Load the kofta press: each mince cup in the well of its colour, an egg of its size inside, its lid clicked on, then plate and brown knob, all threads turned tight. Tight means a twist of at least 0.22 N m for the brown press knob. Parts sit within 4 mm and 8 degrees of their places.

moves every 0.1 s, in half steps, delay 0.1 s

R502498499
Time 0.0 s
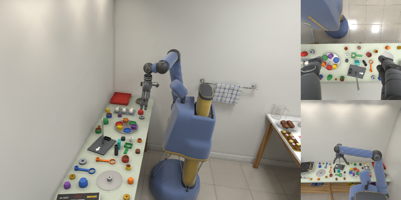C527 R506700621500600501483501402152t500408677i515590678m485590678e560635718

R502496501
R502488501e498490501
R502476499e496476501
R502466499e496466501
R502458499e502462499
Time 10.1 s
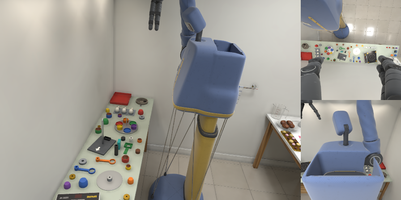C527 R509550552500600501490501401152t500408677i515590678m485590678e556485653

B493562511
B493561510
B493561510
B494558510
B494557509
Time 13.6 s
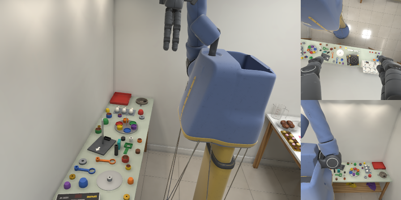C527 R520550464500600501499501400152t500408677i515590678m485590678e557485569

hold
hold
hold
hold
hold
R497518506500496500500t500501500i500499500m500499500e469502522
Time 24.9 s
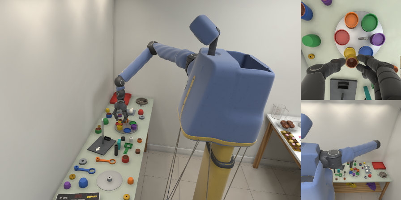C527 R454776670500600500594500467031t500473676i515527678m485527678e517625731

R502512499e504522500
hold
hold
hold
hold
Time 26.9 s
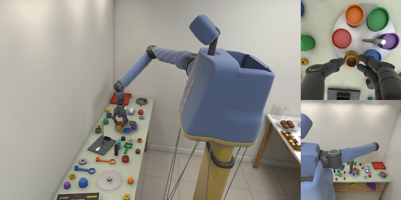C527 R453787671500600500594500467038t500470677i515530678m485530679e516633729

Rt500487500i500512500m500512500
hold
hold
hold
hold
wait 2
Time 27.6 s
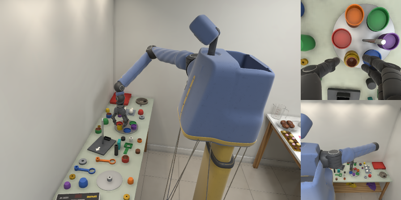C527 R453787671500600500594500467064t500456677i515542678m485543679e516633729

R501492497
R501474497
R503454494500502500500
R508438473500506500500
R513430449500512500500e496474500
R520440428501518497500
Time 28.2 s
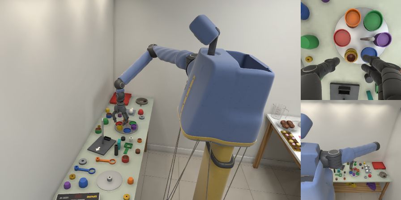C527 R453779669499600500594501465064t500456677i515542678m485543679e518629731

R520456412501522497500
R522478403500524500500
R523492401500526500500e449512466
R526498401499526498500
R527498399499526498500
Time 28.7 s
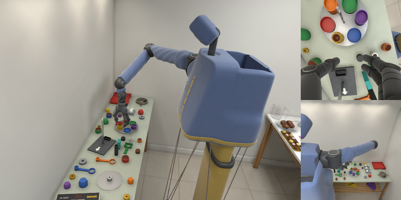C527 R459769646499600500584501446064t500456677i515542678m485543679e508628725

R527498399499526498500
R525496400500526500500e442522448
R526498401500524500500e440518444
R527498399500524500500e440522440
R525498400499526498500e444526439
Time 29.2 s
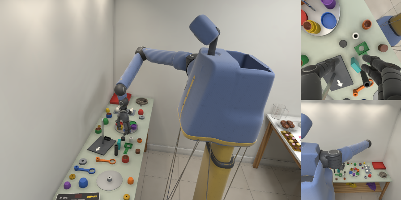C527 R466769619500600500568500427064t500456677i515542678m485543679e491634711

R523496401499526498500e444522435
R526498401500526500500e444526428
R526500401500524500500e447528424
R526514406500524500500e453538423
R523530412500522500500e460546424
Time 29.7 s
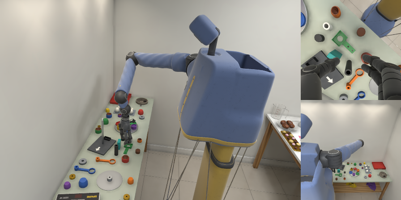C527 R472769592500600500548500413064t500456677i515542678m485543679e474641690

R519542426500518500500e472548436
R516542441500514500500e482544451
R512532464498510501500e494532472
R507516480498506501500e500516491
R504506491e503508501
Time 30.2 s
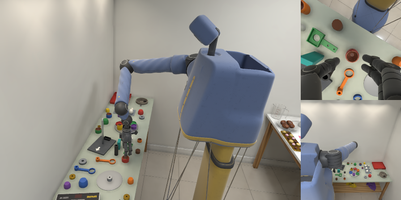C527 R477780574500600500534500406064t500456677i515542678m485543679e466652673

R503500496e505504504
hold
hold
hold
R499524498
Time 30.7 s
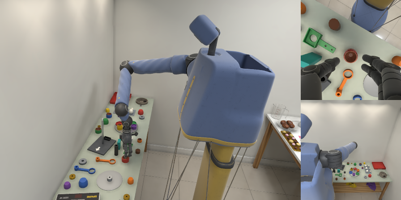C527 R477781573500600500533500405064t500456677i515542678m485543679e466653672

R497552499
R500562500
R502554499501500502500
R504536498
R502516499
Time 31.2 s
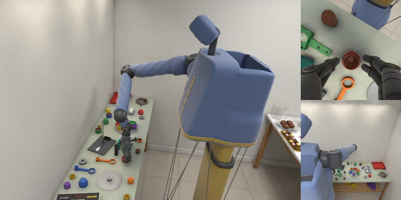C527 R477794573501600500533500405064t500456677i515542678m485543679e468661671

R502504499
hold
hold
Rt500505500i500494500m500494500
hold
Rt500505500
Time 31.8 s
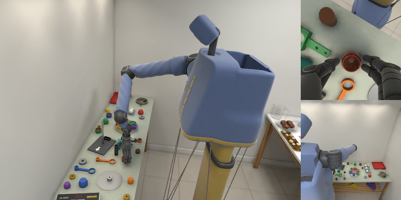C527 R476796573500600500533500405062t500457677i515541679m485542679e469663671

Rt500506500i500494500m500494500
Rt500506500i500494500m500494500
Rt500502500i500494500m500499500
Rt500503499i500498499m500498499
Rt500506498i500497498m500495498
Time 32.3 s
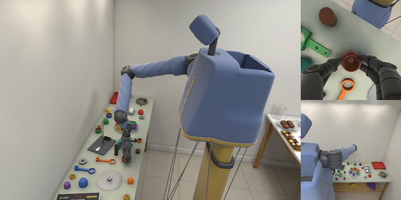C527 R476796573500600500533500405050t500463677i515534679m485536679e469663671

Rt500510497i500494498m500493498
hold
R503486496m500493499e496490502
R503464496e492474507
R502438504500502500500e493458517
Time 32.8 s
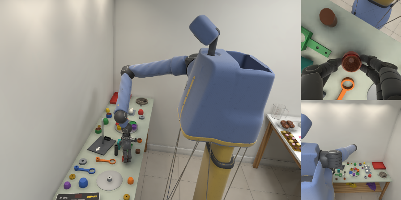C527 R477794573500600500533500405048t500464676i515534678m485535678e468662671

R501414515500506500500
R502404533500514500500
R501410552502524499500
R495426566502530499500
R491448576502534499500e543456582
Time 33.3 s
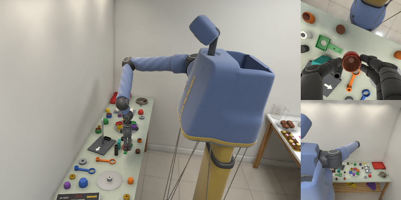C527 R476771582499600500520500402048t500465676i515534678m485535678e470648681

R487466580502536499500e549464580
R482478579500536500500e556474577
R478488576500536500500e557482571
R474494573500534500500e554484561
R470498574502534499500e553488560
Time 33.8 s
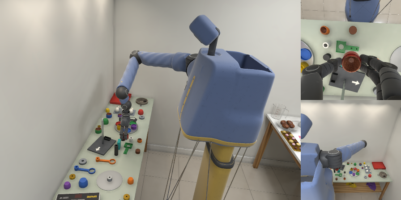C527 R471765604500600500486500401048t500465676i515534678m485535678e483639701

R468498575502536499500e553490555
R468500575500536500500e552490549
R469500572501534502500e548486547
R467498573501534502500
R466498571501536502500
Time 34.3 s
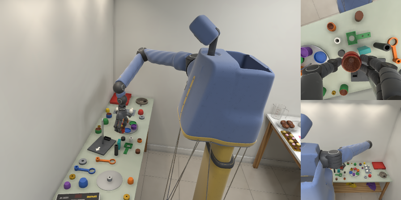C527 R461765625500600500454500411048t500465676i515534678m485535678e496635715

R467500573501536502500
R467498573501536502500
R471498573500536500500
R475500575500534500500e538490527
R478500576501534502500e537488525
